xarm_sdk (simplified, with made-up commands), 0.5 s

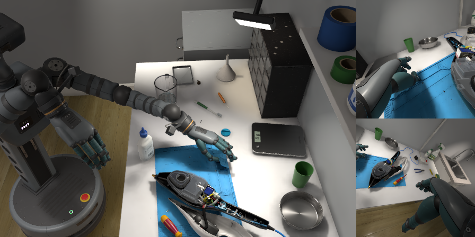R 525 -67 302, 0 0 -100, 100 0 0, 96, tips 15 -12 123, 21 106 124, 4 106 125, -13 107 122, -28 104 102. L 722 253 27, 42 -26 -87, -85 -43 -29, 38, tips 22 -71 107, 25 -133 108, 4 -115 124, -13 -109 121, -36 -114 95. Camera 1066 -396 1027, -41 55 -73, 82 57 -3
right.set_servo_cartesian([525.1, -66.5, 301.7, -179.8, 0.1, 90.1])
right.set_gripper_position(850)
right.move_thumb(14.9, -12.0, 123.1)
right.move_index(21.1, 105.6, 124.2)
right.move_middle(3.9, 106.3, 125.3)
right.move_ring(-12.6, 106.7, 121.6)
right.move_little(-28.2, 104.3, 102.2)
left.set_servo_cartesian([722.0, 253.1, 27.3, -161.5, -23.9, -70.8])
left.set_gripper_position(340)
left.move_thumb(22.3, -70.7, 106.9)
left.move_index(24.9, -132.9, 108.3)
left.move_middle(3.7, -115.3, 124.0)
left.move_ring(-12.9, -108.8, 121.1)
left.move_little(-35.7, -114.5, 94.6)

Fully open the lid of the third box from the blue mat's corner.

right.set_servo_cartesian([524.3, -66.5, 302.2, -179.9, 0.0, 90.0])
left.set_servo_cartesian([719.8, 252.4, 33.9, -162.4, -22.6, -70.5])
left.set_gripper_position(338)
left.move_thumb(22.0, -71.2, 106.5)
left.move_index(24.7, -133.1, 108.1)
left.move_middle(3.8, -116.0, 124.1)
left.move_ring(-12.8, -109.4, 120.8)
left.move_little(-35.7, -114.8, 94.9)
